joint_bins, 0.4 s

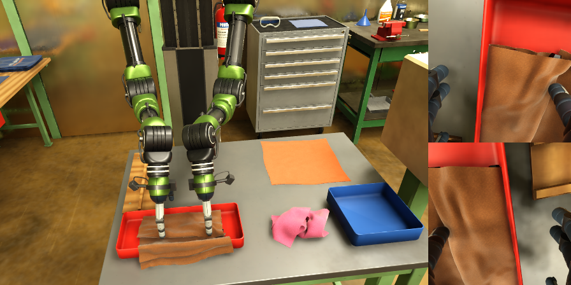R joints -19 33 64 -12 -63 -160, 687 -26 883, -7 0 -100, -100 -3 7, 121, tips 0 -70 145, 12 69 147, -12 68 147. L joints -14 29 71 -15 -67 -156, 680 96 885, -7 -1 -100, 99 15 -7, 119, tips 0 68 146, 12 -67 147, -12 -67 147. Torso joints 658. Base. Camera 1353 162 1560, -84 -4 -54, -3 100 -4

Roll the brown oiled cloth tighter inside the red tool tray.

127 124 137 128 124 128 236 128 129 128 128 127 128 128 127 128 127 124 135 128 125 128 219 128 120 130 128 133 130 128 134 130 128 128 128 128
